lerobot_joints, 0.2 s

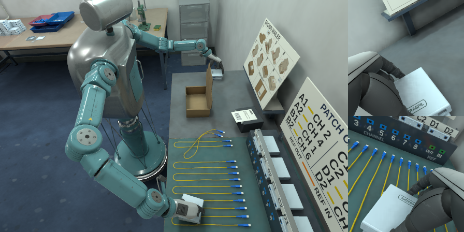R joints 36 88 -65 67 156 -27 -44, 422 -630 840, 12 29 -95, 96 -29 4, 62, tips 15 -7 124, 15 97 125, 6 43 74. L joints 48 35 -31 69 56 -54 11, 639 286 839, 2 -31 -95, -100 5 -4, 65, tips 15 8 124, 15 -100 125, 6 -44 74. Torso joints 293. Base. Camera 416 -858 1621, -7 68 -73, 100 2 -7
{"right_j1.pos": 35.7, "right_j2.pos": 88.5, "right_j3.pos": -64.7, "right_j4.pos": 67.1, "right_j5.pos": 155.8, "right_j6.pos": -26.6, "right_j7.pos": -44.1, "right_grip.pos": 65, "right_thumb_x.pos": 14.8, "right_thumb_y.pos": -6.9, "right_thumb_z.pos": 123.5, "right_index_x.pos": 14.6, "right_index_y.pos": 96.9, "right_index_z.pos": 125.1, "right_middle_x.pos": 6.4, "right_middle_y.pos": 43.4, "right_middle_z.pos": 74.3, "left_j1.pos": 48.0, "left_j2.pos": 34.6, "left_j3.pos": -30.6, "left_j4.pos": 69.3, "left_j5.pos": 55.7, "left_j6.pos": -53.8, "left_j7.pos": 10.8, "left_grip.pos": 67, "left_thumb_x.pos": 15.3, "left_thumb_y.pos": 7.9, "left_thumb_z.pos": 124.3, "left_index_x.pos": 15.0, "left_index_y.pos": -100.0, "left_index_z.pos": 125.1, "left_middle_x.pos": 6.4, "left_middle_y.pos": -43.5, "left_middle_z.pos": 74.2, "t1.pos": 292.6, "forward.pos": 0.0, "left.pos": 0.0, "turn_left.pos": 0.0}

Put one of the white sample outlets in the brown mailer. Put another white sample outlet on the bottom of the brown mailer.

{"right_j1.pos": 35.7, "right_j2.pos": 88.5, "right_j3.pos": -64.7, "right_j4.pos": 67.1, "right_j5.pos": 155.8, "right_j6.pos": -26.6, "right_j7.pos": -44.1, "right_grip.pos": 59, "right_thumb_x.pos": 14.8, "right_thumb_y.pos": -4.7, "right_thumb_z.pos": 124.0, "right_index_x.pos": 14.7, "right_index_y.pos": 91.6, "right_index_z.pos": 125.6, "right_middle_x.pos": 6.5, "right_middle_y.pos": 43.3, "right_middle_z.pos": 74.9, "left_j1.pos": 48.0, "left_j2.pos": 34.6, "left_j3.pos": -30.6, "left_j4.pos": 69.3, "left_j5.pos": 55.7, "left_j6.pos": -53.8, "left_j7.pos": 10.8, "left_grip.pos": 60, "left_thumb_x.pos": 15.2, "left_thumb_y.pos": 2.6, "left_thumb_z.pos": 124.2, "left_index_x.pos": 15.0, "left_index_y.pos": -94.2, "left_index_z.pos": 125.1, "left_middle_x.pos": 6.5, "left_middle_y.pos": -42.9, "left_middle_z.pos": 74.5, "t1.pos": 292.6, "forward.pos": 0.1, "left.pos": -0.1, "turn_left.pos": 0.0}
